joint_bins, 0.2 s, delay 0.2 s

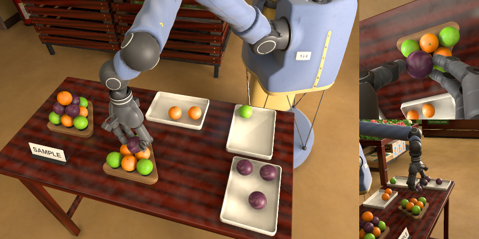R joints -15 138 -10 75 -73 52 -139, 608 -847 161, 1 1 -100, -71 -70 -1, 45, tips 0 -35 176, 15 33 178, -15 32 178. Torso joints 338. Base. Camera 1162 -739 833, -68 5 -73, 13 99 -6

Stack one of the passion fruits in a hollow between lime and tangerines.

127 128 128 128 128 128 128 51 128 128 128 128 128 128 128 128 128 128 128 128 128
